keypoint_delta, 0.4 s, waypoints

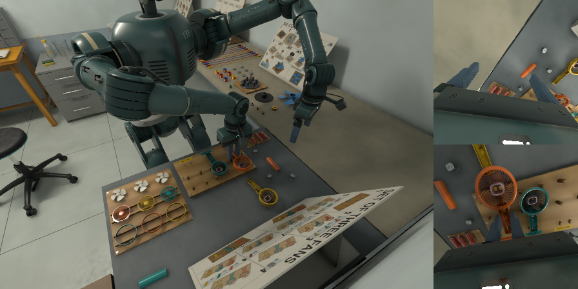R 52 538 511, 0 100 0, -90 0 -44, 19. L 293 479 566, -1 100 0, -65 -1 -76, 110. Base. Camera 592, -1 69 72, 100 2 0

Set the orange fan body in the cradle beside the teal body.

R500510548483501494518501511 L500500500498499499498501499 B500500500
